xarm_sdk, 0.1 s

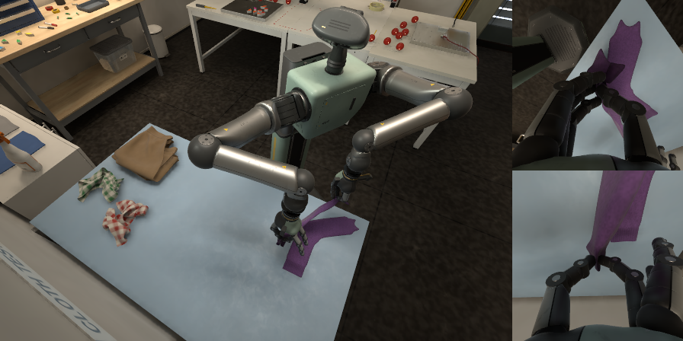R 398 -405 956, 8 -14 -99, 83 56 -1, 1, tips 0 -11 145, 23 84 142, 0 7 146, -23 84 142. L 357 -103 955, -1 0 -100, 92 -40 -1, 0, tips 0 7 144, 23 2 144, 0 -10 148, -23 1 145. Base. Camera 649 -659 1824, -53 29 -80, 48 88 0
right.set_servo_cartesian([398.0, -405.3, 955.5, -179.3, 9.1, 124.3])
right.set_gripper_position(5)
right.move_thumb(0.0, -11.3, 144.6)
right.move_index(23.0, 84.0, 142.5)
right.move_middle(0.0, 7.2, 145.5)
right.move_ring(-23.0, 84.3, 141.6)
left.set_servo_cartesian([357.2, -103.1, 954.6, -179.5, 0.3, 66.6])
left.set_gripper_position(0)
left.move_thumb(0.0, 7.0, 144.4)
left.move_index(23.0, 1.9, 144.0)
left.move_middle(0.0, -9.8, 147.9)
left.move_ring(-23.0, 1.2, 144.7)
base.move(0.0, 0.0, 0.0)

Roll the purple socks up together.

right.set_servo_cartesian([398.0, -405.2, 955.5, -179.3, 9.1, 124.3])
right.set_gripper_position(0)
right.move_thumb(0.0, -7.0, 142.7)
right.move_index(23.0, 83.6, 142.4)
right.move_middle(0.0, 2.2, 143.2)
right.move_ring(-23.0, 84.1, 141.7)
left.set_servo_cartesian([357.2, -102.9, 954.6, -179.5, 0.3, 66.6])
left.set_gripper_position(4)
left.move_thumb(0.0, -3.0, 139.5)
left.move_index(23.0, 2.3, 143.8)
left.move_middle(0.0, -0.2, 143.9)
left.move_ring(-23.0, 2.2, 143.8)
base.move(-0.2, -0.1, 0.0)
